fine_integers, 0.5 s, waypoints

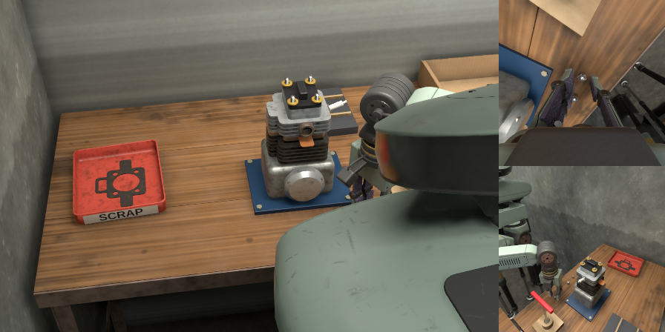R 577 -114 33, 0 0 -100, -93 -36 0, 28. Base. Camera -133 288 846, 73 -19 -66, -26 -97 -2
57684,-11424,3286,-25866,17770,18,2786,0,0,0

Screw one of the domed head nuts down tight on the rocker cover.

57667,-11410,2149,-25860,17768,5,2784,-4,-1,-1
